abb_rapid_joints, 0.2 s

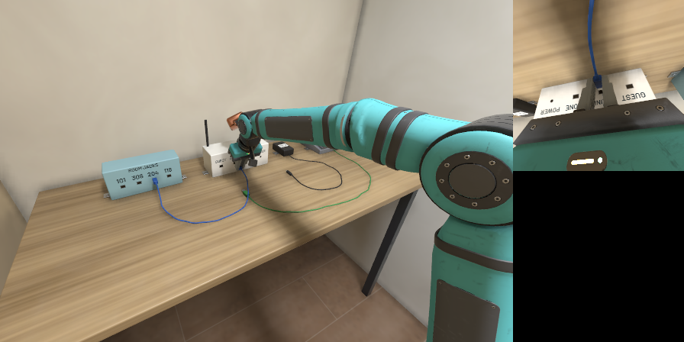R joints 16 11 94 -2 47 4, 837 -225 55, 43 -15 -89, 33 95 0, 14. Camera 280 341 498, 55 -66 -51, -76 -65 2
MoveAbsJ [15.8,11.5,94.3,-1.9,46.7,4.3], vmax, fine, tool0;
g_MoveTo 13.9;

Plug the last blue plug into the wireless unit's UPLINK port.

MoveAbsJ [15.7,11.7,94.0,-2.1,46.9,4.5], vmax, fine, tool0;
g_MoveTo 0.0;
